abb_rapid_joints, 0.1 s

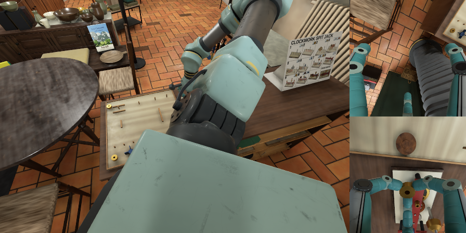R joints 30 118 -81 120 -100 44 -110, 147 -576 121, 0 0 -100, 21 -98 0, 21, tips 0 -19 132, 16 8 132, -15 9 131. L joints 112 20 -93 91 -107 115 -57, 488 56 375, 0 0 -100, 0 -100 0, 142, tips 0 82 147, 71 -41 147, -71 -41 147. Torso joints 387. Base. Head -71 53. Camera 49 -73 653, 19 -57 -80, -95 -33 0
T_ROB_R: MoveAbsJ [30.2,117.8,-81.2,119.6,-100.2,43.9,-109.7], vmax, fine, tool0;
T_ROB_R: g_MoveTo 20.5;
T_ROB_R: Set_thumb [0.0,-19.2,131.7];
T_ROB_R: Set_index [15.9,8.5,131.6];
T_ROB_R: Set_middle [-15.2,8.6,131.4];
T_ROB_L: MoveAbsJ [112.2,19.7,-93.5,90.8,-107.2,114.9,-56.8], vmax, fine, tool0;
T_ROB_L: g_MoveTo 142.1;
T_ROB_L: Set_thumb [0.0,82.0,146.6];
T_ROB_L: Set_index [71.1,-41.0,146.5];
T_ROB_L: Set_middle [-71.1,-41.1,146.5];
Set_torso [387.2];
Set_base [0.0,0.0,0.0];
Set_head [-71.0,53.0];

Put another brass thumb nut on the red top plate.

T_ROB_R: MoveAbsJ [29.4,117.6,-80.3,113.0,-92.0,44.8,-142.3], vmax, fine, tool0;
T_ROB_R: g_MoveTo 5.8;
T_ROB_R: Set_thumb [0.0,-13.1,128.5];
T_ROB_R: Set_index [6.1,3.6,125.7];
T_ROB_R: Set_middle [-6.0,3.7,125.4];
T_ROB_L: MoveAbsJ [112.3,19.7,-93.5,90.8,-107.1,114.9,-56.8], vmax, fine, tool0;
